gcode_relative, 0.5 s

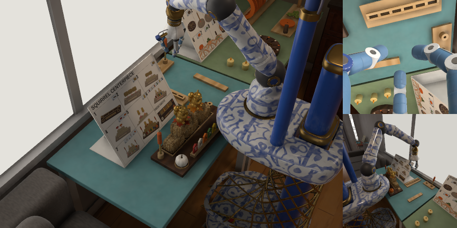R 527 -47 260, 8 -3 -100, 73 -68 8, 36, tips 0 -26 147, 22 13 147, -22 13 147. Base. Camera -291 1207 1320, 40 -60 -70, -84 -55 -1

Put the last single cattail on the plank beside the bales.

G91 G1 X78.3 Y-90.2 Z0.7 A-0.1 B-1.7 C-11.4 S36.3
